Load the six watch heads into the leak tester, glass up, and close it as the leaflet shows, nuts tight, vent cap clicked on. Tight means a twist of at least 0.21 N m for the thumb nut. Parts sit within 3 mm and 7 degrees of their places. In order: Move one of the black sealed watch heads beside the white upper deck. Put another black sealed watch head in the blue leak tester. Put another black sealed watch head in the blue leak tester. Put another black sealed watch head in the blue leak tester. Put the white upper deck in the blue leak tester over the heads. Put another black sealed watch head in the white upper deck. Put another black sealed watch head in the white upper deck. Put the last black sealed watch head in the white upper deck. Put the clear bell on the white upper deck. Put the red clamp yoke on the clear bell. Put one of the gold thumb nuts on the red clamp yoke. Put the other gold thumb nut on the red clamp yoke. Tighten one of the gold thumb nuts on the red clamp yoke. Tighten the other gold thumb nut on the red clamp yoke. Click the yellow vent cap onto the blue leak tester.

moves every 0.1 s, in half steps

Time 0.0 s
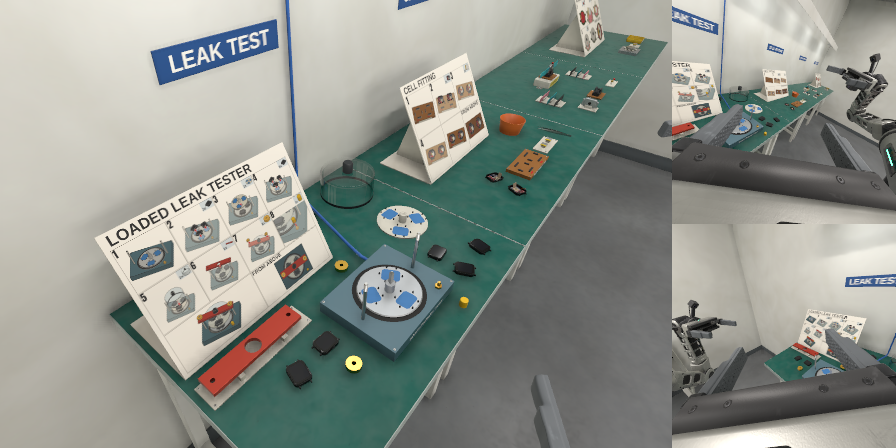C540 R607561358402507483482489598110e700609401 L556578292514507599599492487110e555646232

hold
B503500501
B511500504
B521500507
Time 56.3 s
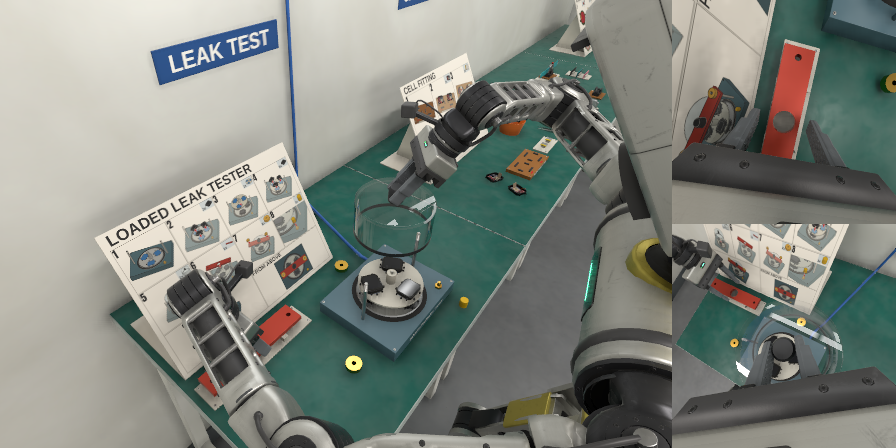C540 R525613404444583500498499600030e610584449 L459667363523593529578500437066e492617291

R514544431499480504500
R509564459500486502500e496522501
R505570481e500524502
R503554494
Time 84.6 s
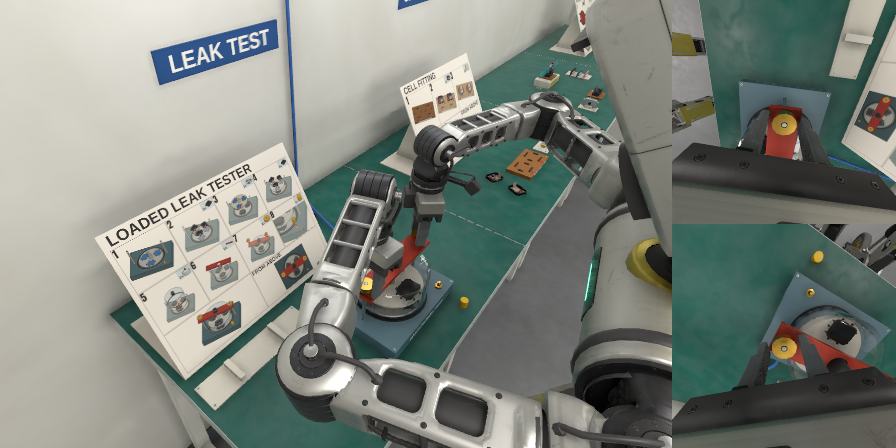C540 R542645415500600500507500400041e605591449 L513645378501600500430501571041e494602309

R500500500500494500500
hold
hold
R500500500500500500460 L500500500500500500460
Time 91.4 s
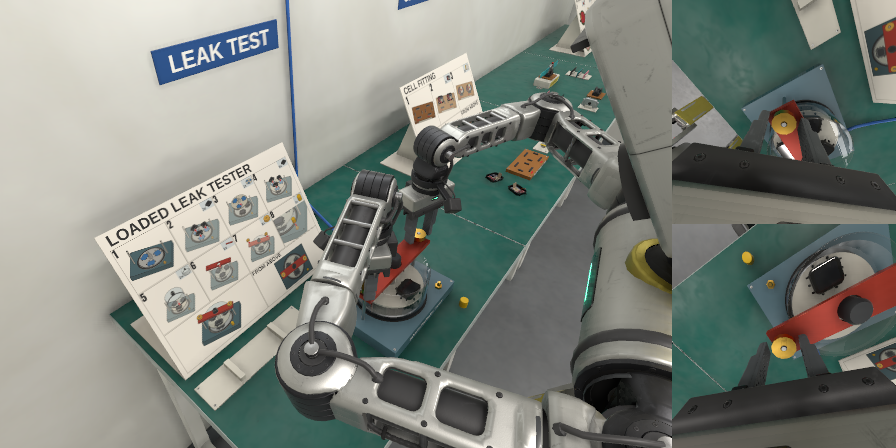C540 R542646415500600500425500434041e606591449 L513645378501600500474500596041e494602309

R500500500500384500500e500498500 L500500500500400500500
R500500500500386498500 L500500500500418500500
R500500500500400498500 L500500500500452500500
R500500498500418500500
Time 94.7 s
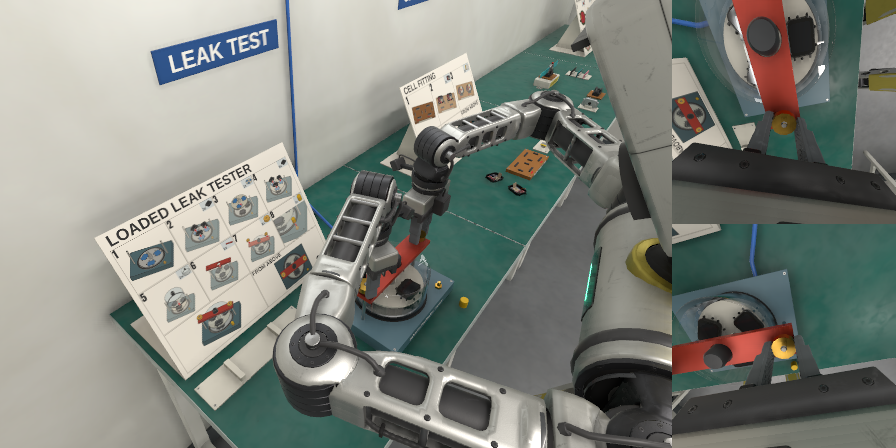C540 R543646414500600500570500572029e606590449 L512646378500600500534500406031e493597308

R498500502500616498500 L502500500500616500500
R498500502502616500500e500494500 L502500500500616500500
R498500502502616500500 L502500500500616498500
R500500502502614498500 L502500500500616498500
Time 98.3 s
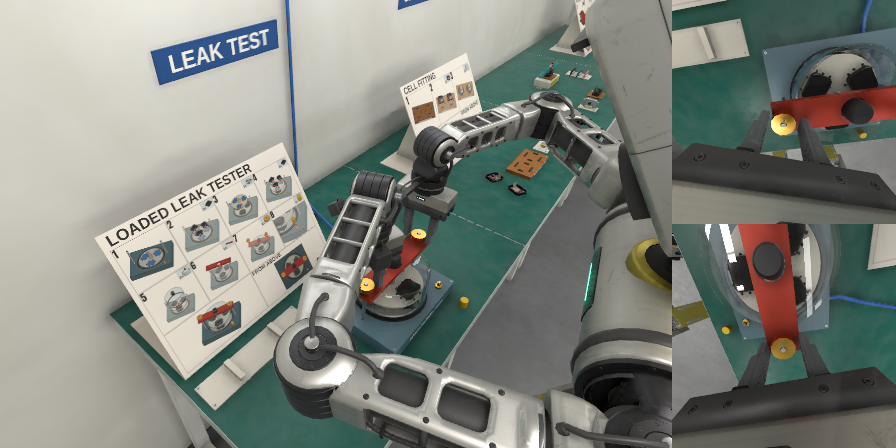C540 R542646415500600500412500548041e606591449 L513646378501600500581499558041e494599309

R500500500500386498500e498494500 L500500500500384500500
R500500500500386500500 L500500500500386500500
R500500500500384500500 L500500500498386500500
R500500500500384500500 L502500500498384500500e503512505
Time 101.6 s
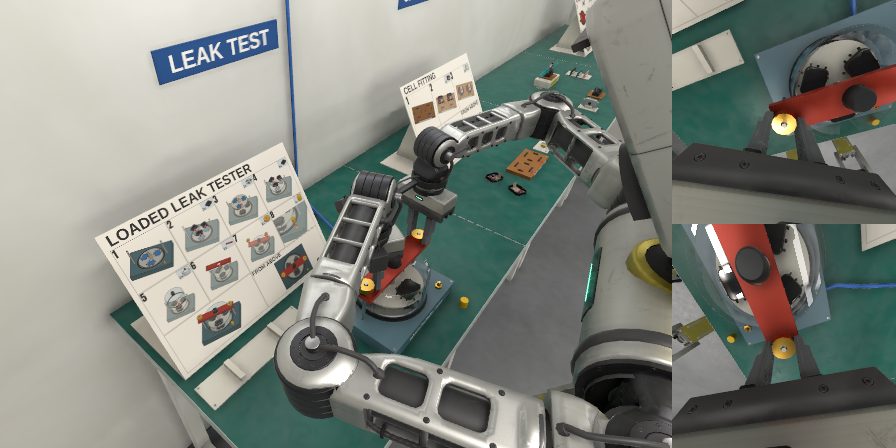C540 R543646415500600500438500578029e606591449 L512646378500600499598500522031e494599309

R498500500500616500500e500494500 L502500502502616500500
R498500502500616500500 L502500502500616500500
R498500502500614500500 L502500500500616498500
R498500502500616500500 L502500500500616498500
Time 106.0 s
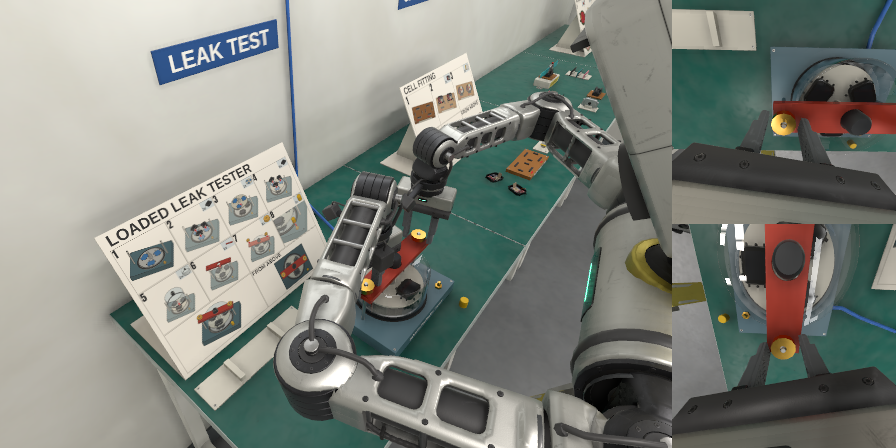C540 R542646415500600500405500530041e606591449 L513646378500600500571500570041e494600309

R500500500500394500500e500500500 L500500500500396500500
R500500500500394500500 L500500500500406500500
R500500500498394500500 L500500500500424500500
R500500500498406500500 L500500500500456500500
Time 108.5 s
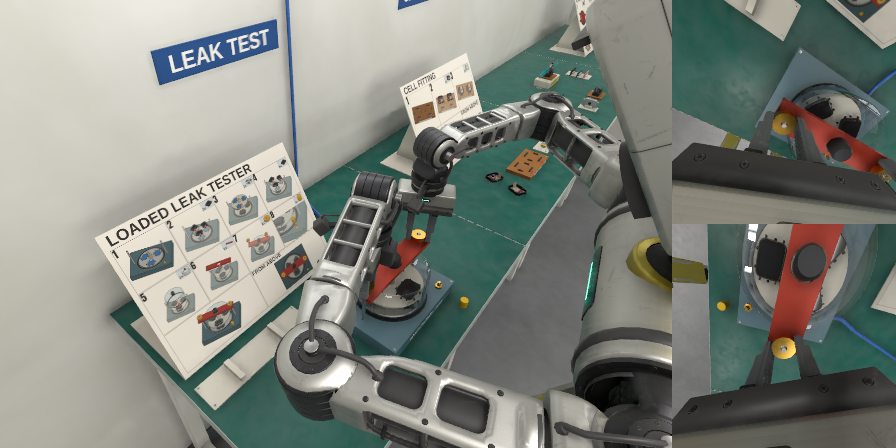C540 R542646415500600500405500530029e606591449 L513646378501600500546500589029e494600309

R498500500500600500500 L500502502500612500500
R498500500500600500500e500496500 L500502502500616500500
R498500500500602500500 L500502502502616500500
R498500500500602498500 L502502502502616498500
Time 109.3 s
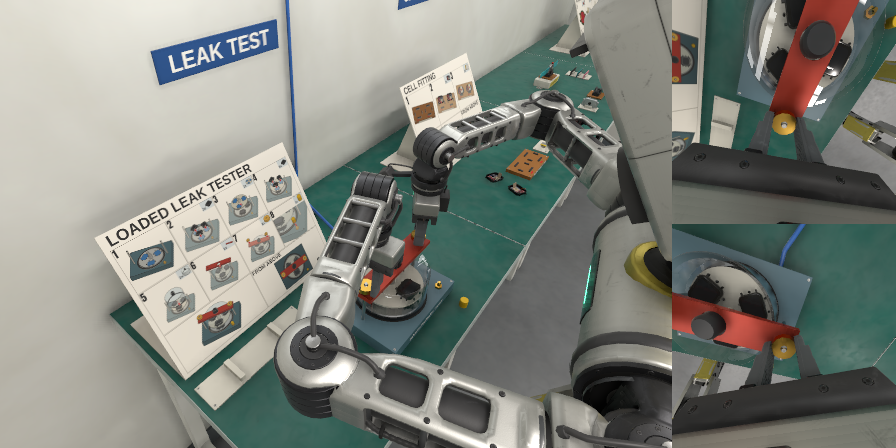C540 R543646415501600500524500597029e606590449 L512646378500600499578500437029e493599309

R498500502502574500500 L504502503500618498500
R498500502502572500500 L504502503500618498500
R498500502502572500500 L504502501500608498500
R498500502502574500500 L504502501500594498500
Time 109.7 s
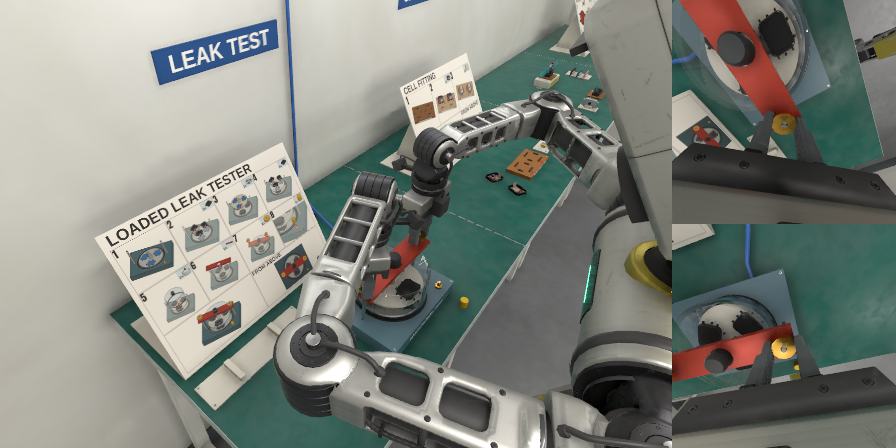C540 R543646414501600500571500570029e606590449 L512646378499600500505500400029e493598309

R498500502502574500500e498492500 L504502501500582498500
R497500504502574500500 L504502501500576498500
R497500504500574500500 L504502501500574498500
R500500502500574500500 L504502501500574498500
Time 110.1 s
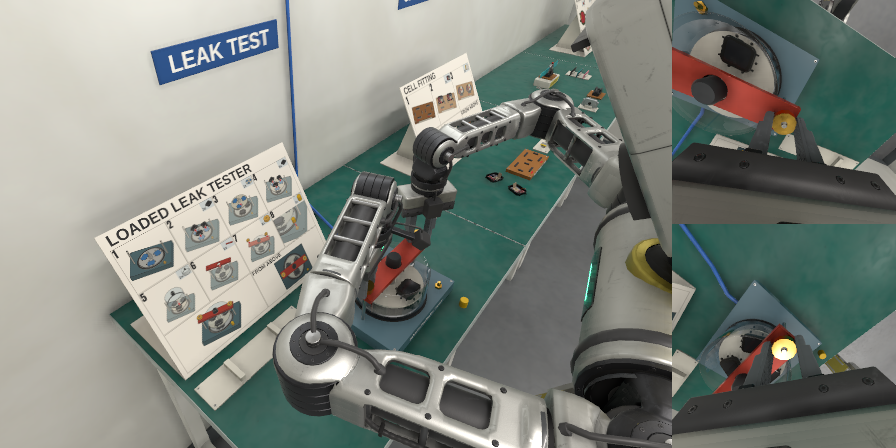C540 R542646415500600500598500522032e606590449 L512646378500600500450500414029e493597308

R500500500500558500500 L504502499498574498500
R498500500500530500492 L504502499498574498500
R498500500500508500492 L504502499500574498500
L502502498500574498500
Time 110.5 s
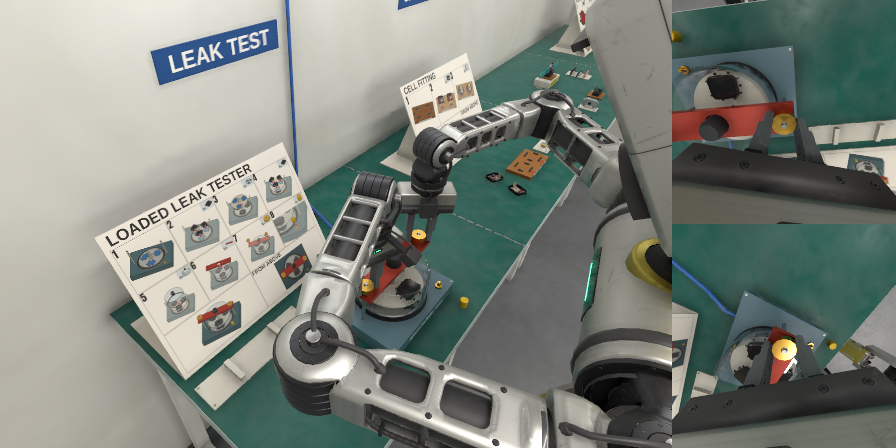C540 R542646415500600500600500502031e606590449 L512646378500600500412500453029e493597308

L502502498500558500500
L502502500500530500500
R498500498500500500500
hold
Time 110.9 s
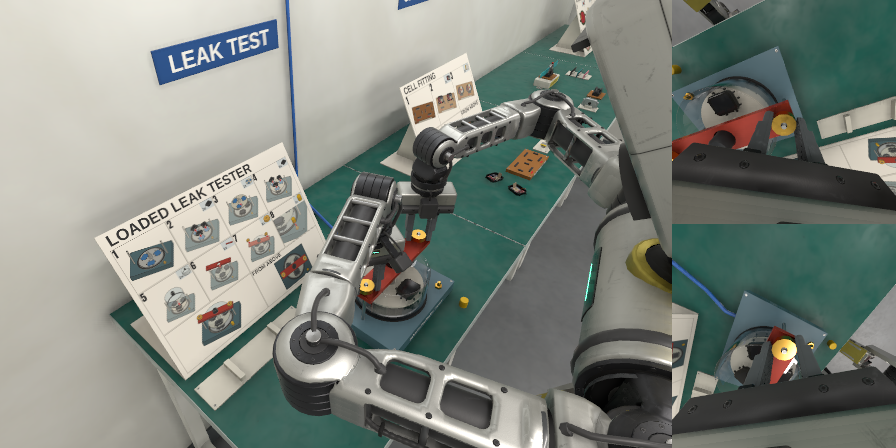C540 R542646415501600500600499502031e606590449 L512646378500600500404500471031e493596308

L502500500
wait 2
R498500498500498500513 L502500500500502500514
hold
R500500500
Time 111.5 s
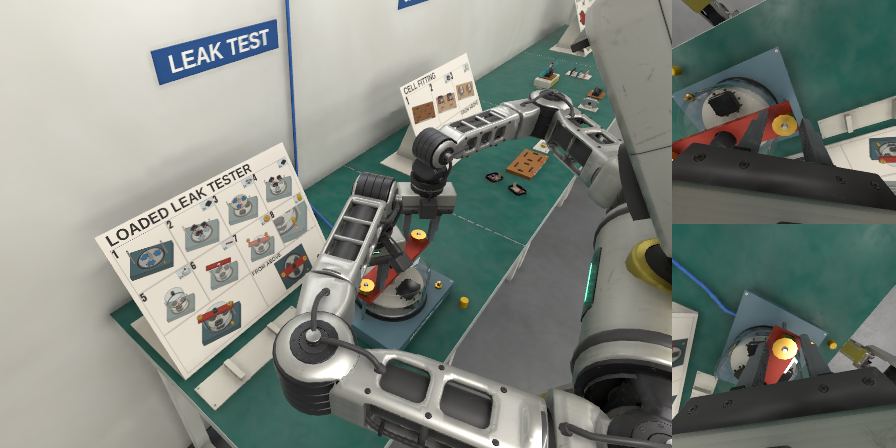C540 R542646415501600500600499503044e605590449 L513646378500600500404500471045e493596308

R500500500500500500500
R502490502500498500500 L500488500500498500500
R503470507502494500500 L502464500500494498500
R507456519508482503500 L515450505503480496500
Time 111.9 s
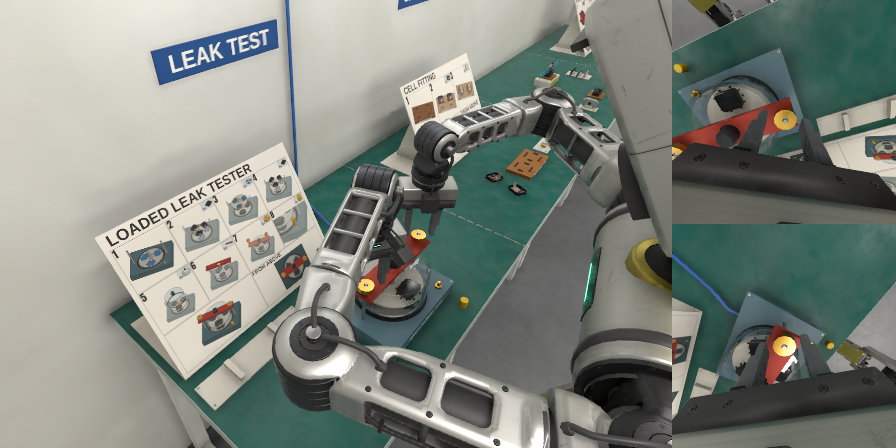C540 R543642416500600501600500506044e606589449 L513641378501600500405501468045e493595309

R510456538515462505500 L535452510503458492500
R515462557521446506500 L552468515506440491493
R517470566525436508500 L560490518506426489500
R519474568529432509500e564494503 L566508519507420485500
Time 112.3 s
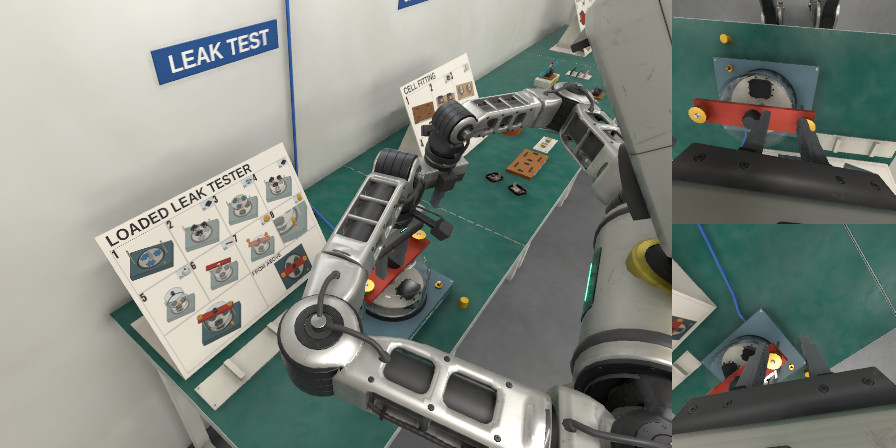C540 R546634429490598516588501547044e615586450 L525636381507600507432510427038e494593311

R517474568529432509500e569496500 L566516517507420485500
R514478561525438506500 L566518517507418485500
R512484549519450505500 L568518520505418483500
R508488536515464505500 L566518519503420480500
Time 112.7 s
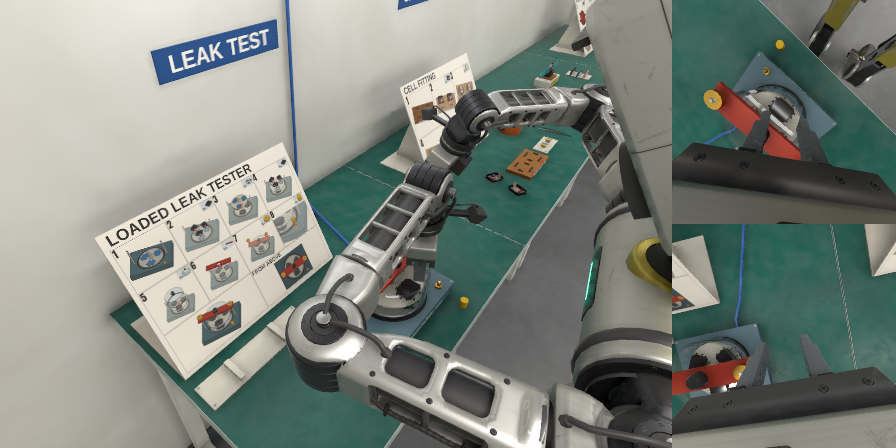C540 R549630440477594525563495577044e629587450 L538639385511598516481518404038e496596315

R504490523511476504500 L564518519502420478500
R502494513506486501500 L564518519502420476500
L566516519500420474500
L566520519501420472500
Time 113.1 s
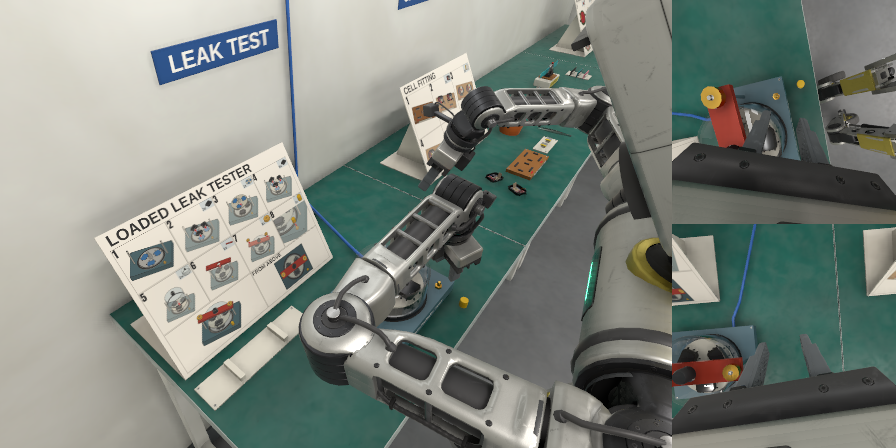C540 R549629443473592527553491584044e633588449 L554644390517595527550515415038e499601320

R500500500 L566526517501422472500e523546522
L560542516501426472500e523552518
L554562517500434474500e526562513
L538576513501452482500e525562506
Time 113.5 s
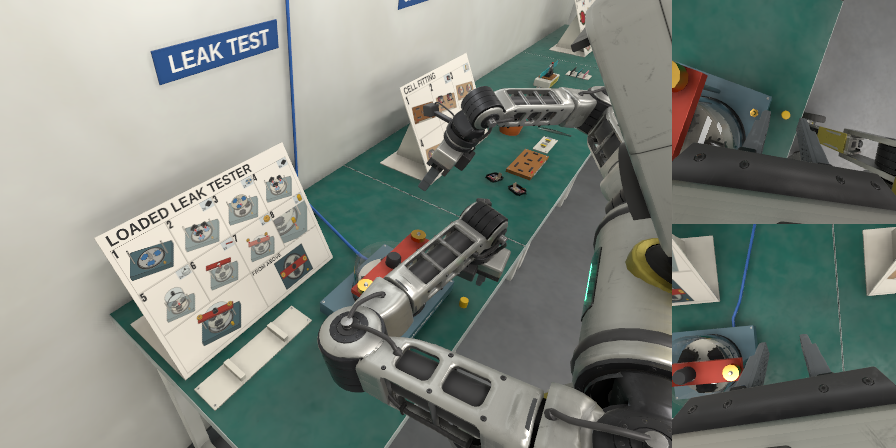C540 R549628443473592527553491584044e633588449 L567655394519591536587502452038e505613324

L521580506502474490500
L508568501501490496500
L500546498
L498526500
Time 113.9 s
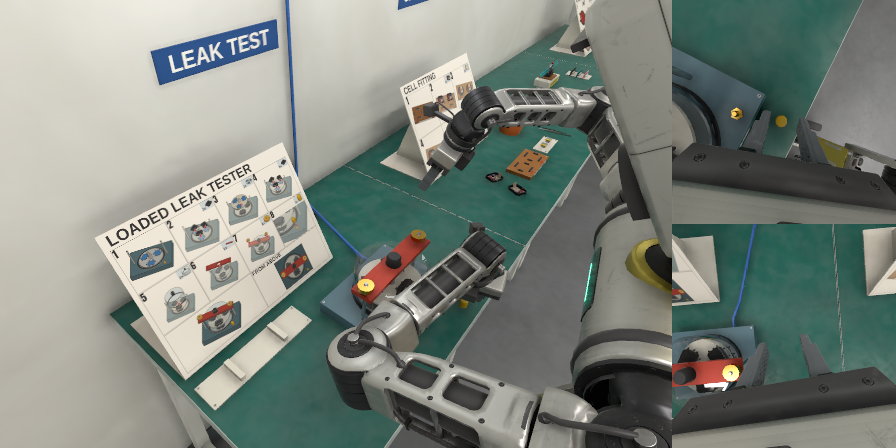C540 R549629443473592527553491584044e633588449 L569667394518591538591499459038e508622323

L498510500
hold
hold
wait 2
L500512500
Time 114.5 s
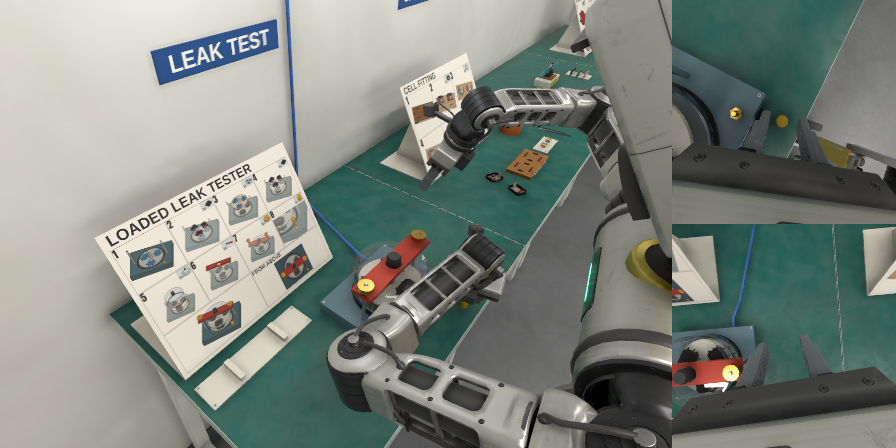C540 R549629443473592527553491584044e633588449 L569669394518591538591499458038e508622322

L500526500
L500526502
L500520500
hold
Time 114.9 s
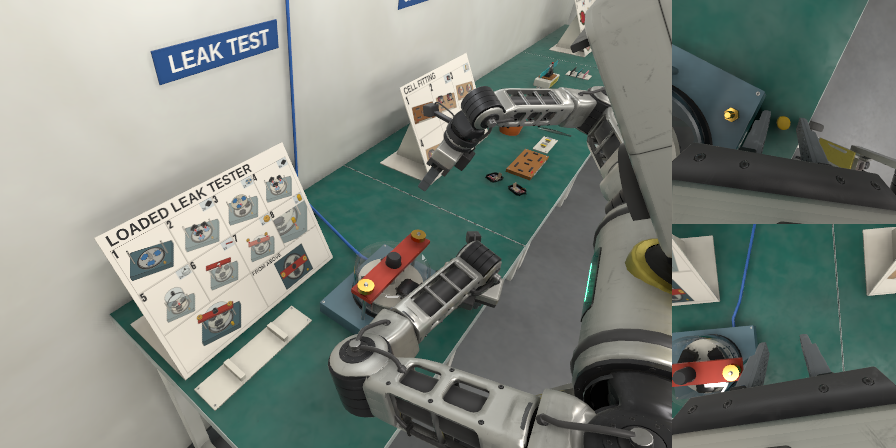C540 R549629443473592527553491584044e633588449 L569674394518591538591499458038e508625322

L500502500502498502463
hold
L500500500500500500500
hold
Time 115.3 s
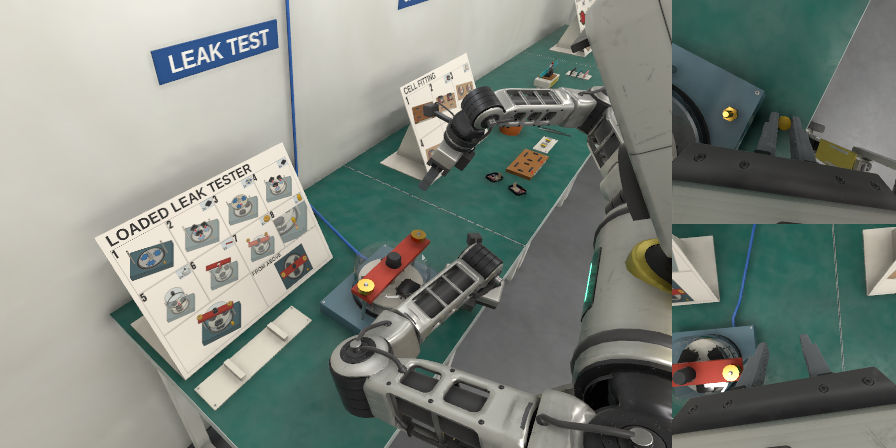C540 R549629443473592527553491584044e633588449 L569674394517591539591501459017e509625322

L500496500
L500474500
L498450502500496500500
L487438504500476500500
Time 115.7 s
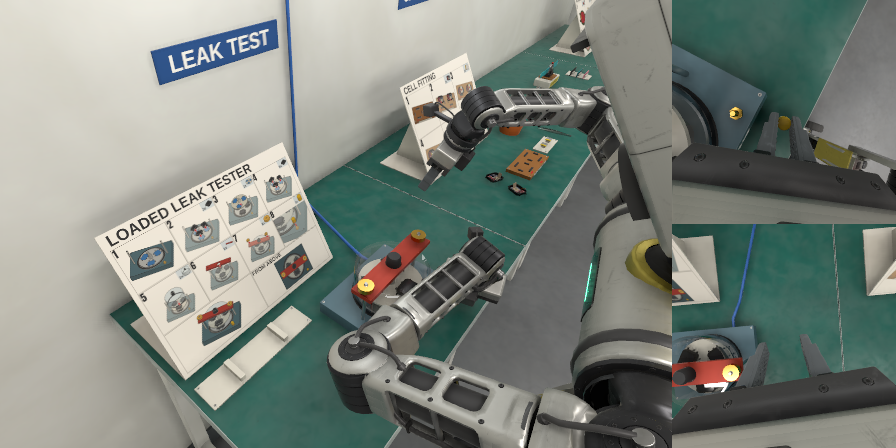C540 R549629443473592527553491584044e633588449 L569668394517590539592500460017e508622322

L475438506500454500500
L462454508500434500500
L456476509500424500500
L460490507500430500500
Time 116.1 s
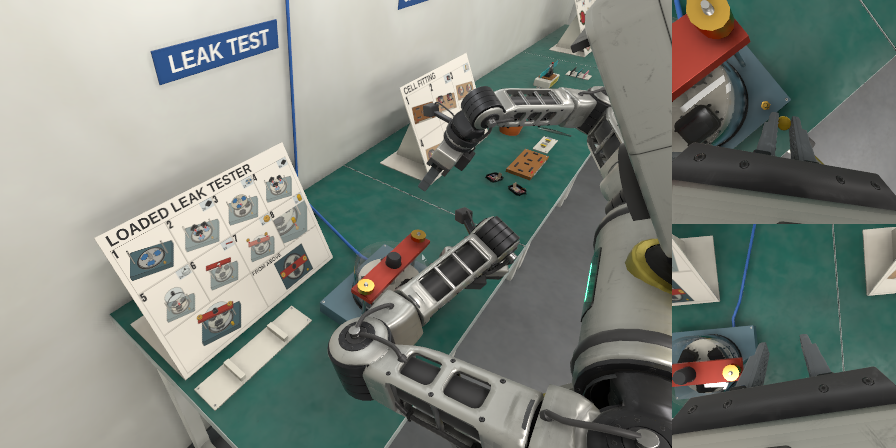C540 R549629443473592527553491584044e633588449 L562659396501590543600500498017e509620325

L467500504500444500500
L479510503500464500500
L490518500500482500500
L496514499500492502500
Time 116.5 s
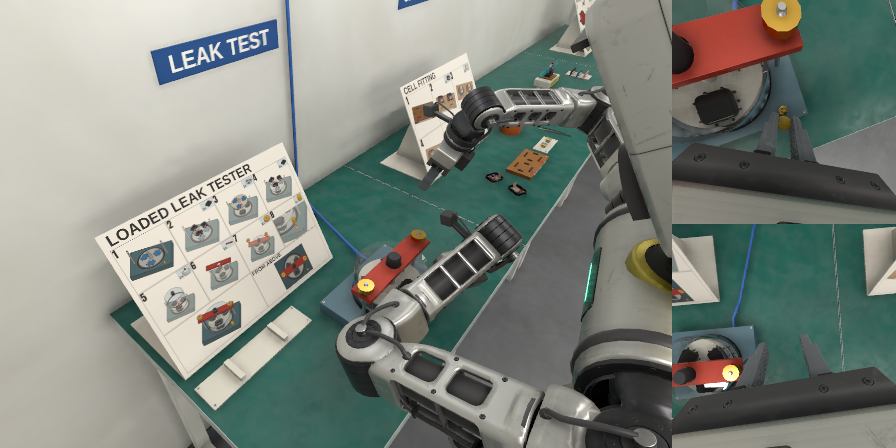C540 R549629443473592527553491584044e633588449 L556660396486591540594500535017e511622327

hold
hold
hold
hold
L496502513
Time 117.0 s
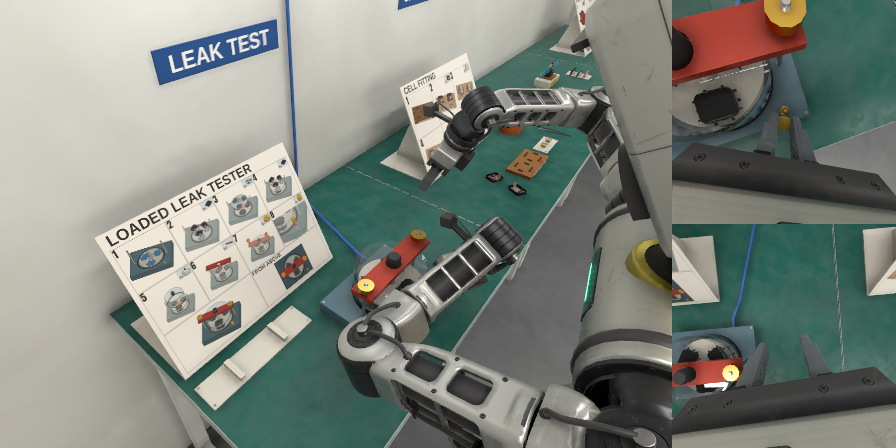C540 R549629443473592527553491584044e633588449 L556661397485590540593500536017e511622327

L492504525498500498500
L494510521
L496516510
L497520504
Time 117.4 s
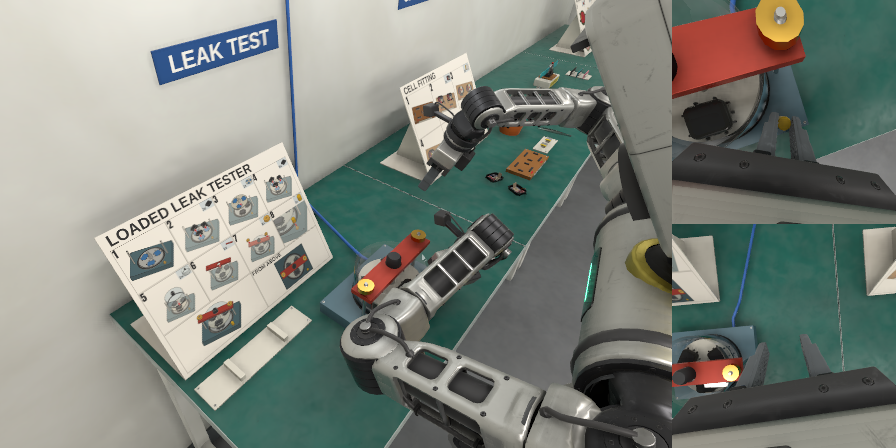C540 R549629443473592527553491584044e633588449 L554663400485591539593500536017e512622328

L500520500
L500518500
L500516500
hold
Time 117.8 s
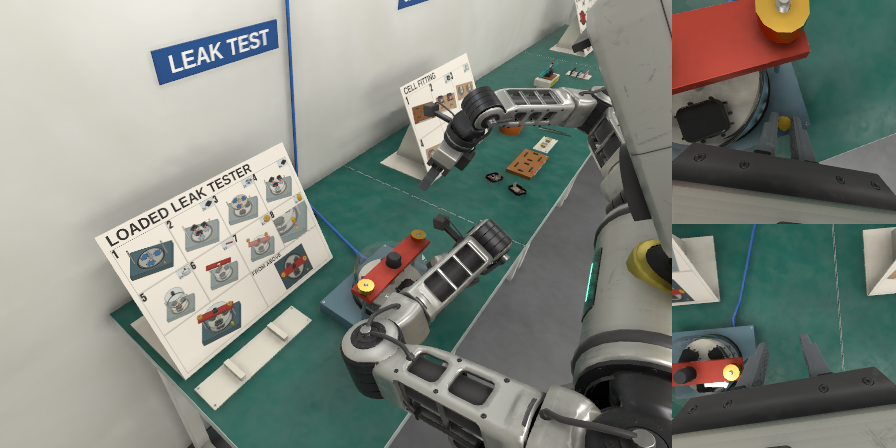C540 R549628443473592527553491584044e633588449 L554665401485590540593500536017e512623327

hold
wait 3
L502506500
L502498500
L502496500
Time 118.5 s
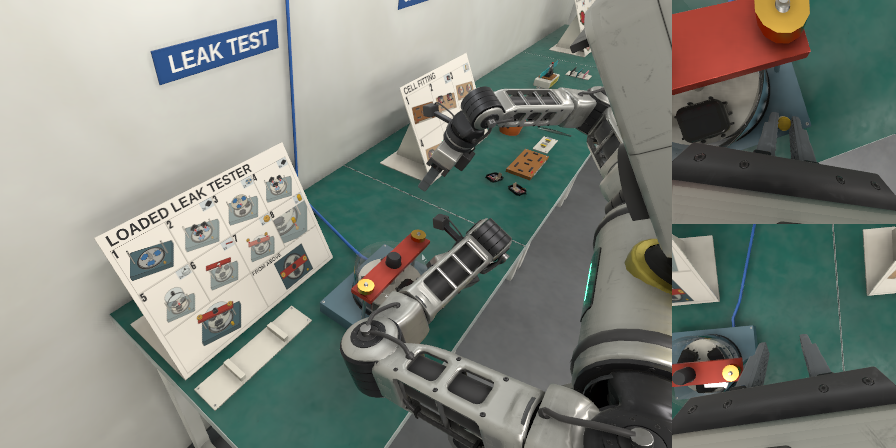C540 R549629443473592527553491584044e633588449 L554665401485591539593500536017e512623328

hold
hold
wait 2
L502494500500502500515
hold
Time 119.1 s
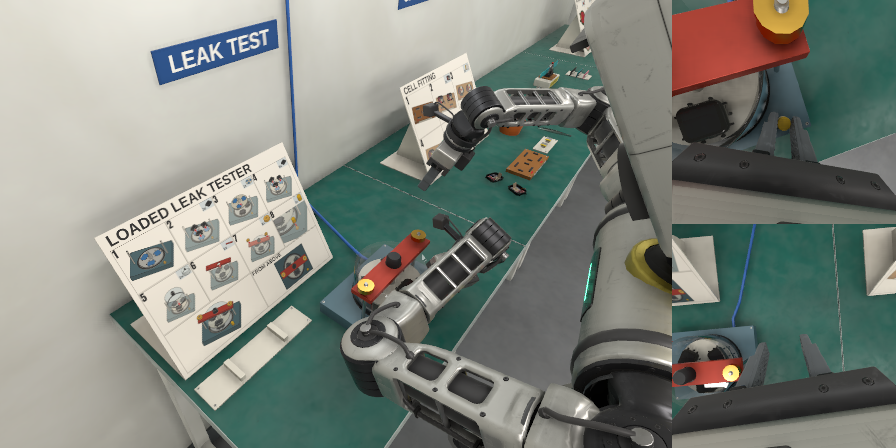C540 R549628443473592527553491584044e633588449 L555665401486591539594500535031e513623328

hold
L498502498
L498490498
L500464500
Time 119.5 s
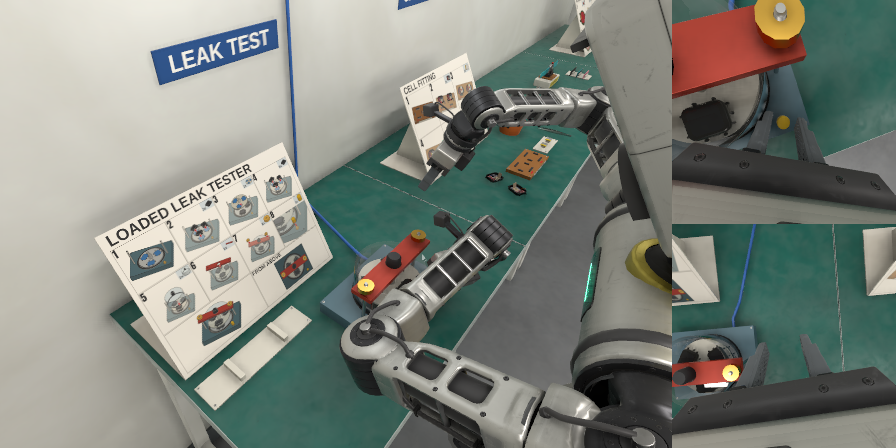C540 R549629443473592527553491584044e633588449 L555662400486591539594500535032e512622328

L512438500
L529418497
L532404489e505436531
L521396481e486400520
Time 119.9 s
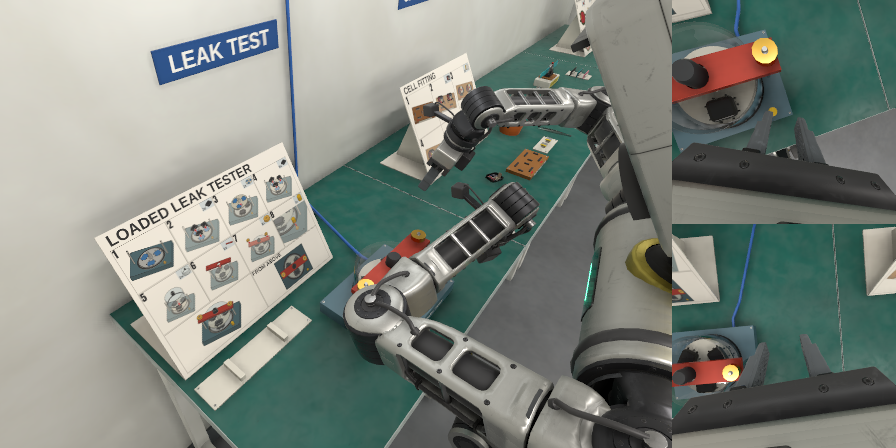C540 R549629443473592527553491584044e633588449 L560643399486591539594500535032e513613333

L510398477e484392509
Re500498500 L506404477e488390500
L505424481e493408495
L504450489e495444493
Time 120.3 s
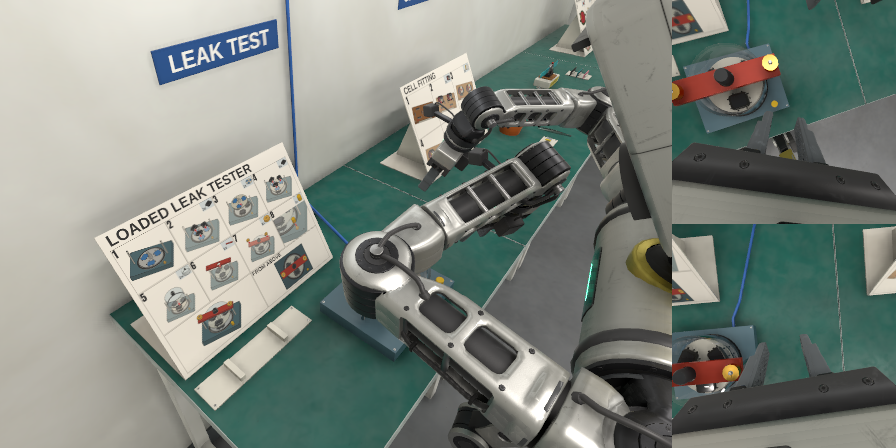C540 R549629443473592527553491584044e633588449 L561624394485591539594500535032e510590334

L503474494e499470496
L500490498e500482498
hold
hold
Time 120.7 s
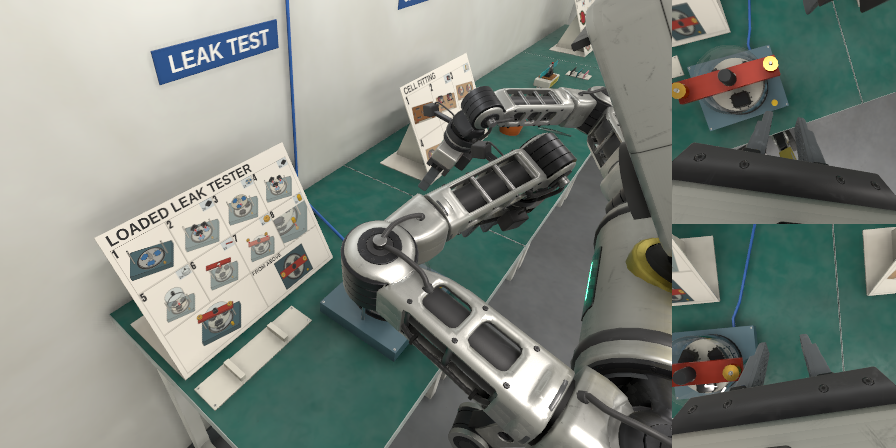C540 R549629443473592527553491584044e633588449 L562622394486591539594500535032e510585333

hold
hold
hold
hold
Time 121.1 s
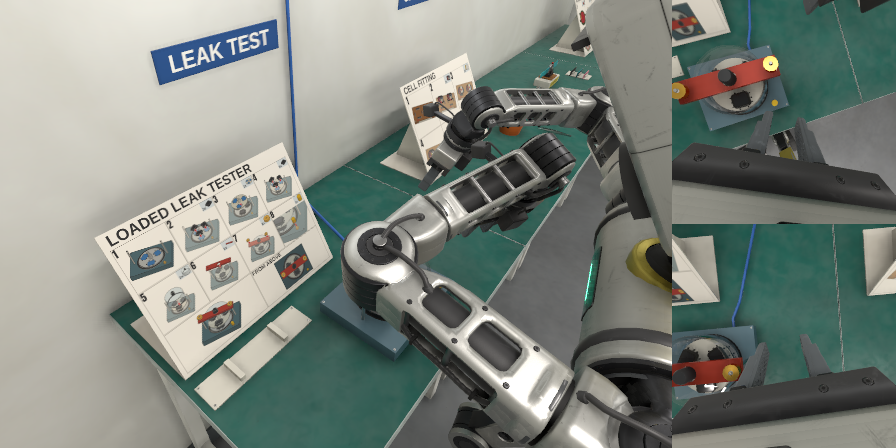C540 R549629443473592527553491584044e633588449 L562622394486591539594500535032e510585333

hold
hold
hold
hold
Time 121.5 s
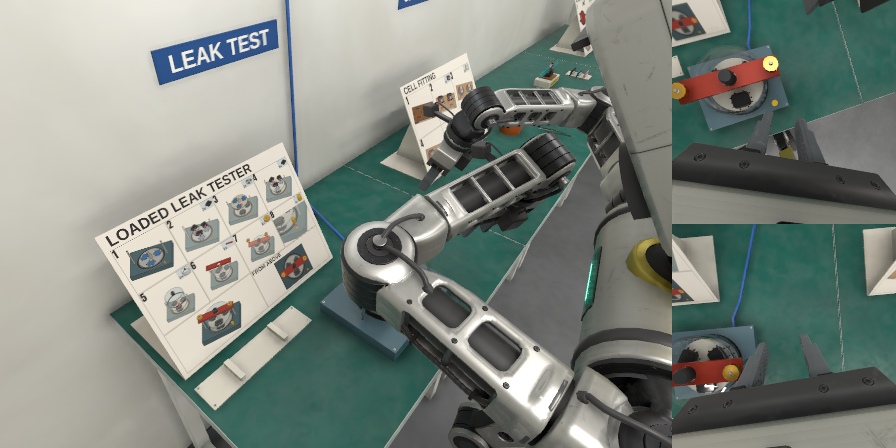C540 R549629443473592527553491584044e633588449 L562622394485591539594500535032e510585333

done
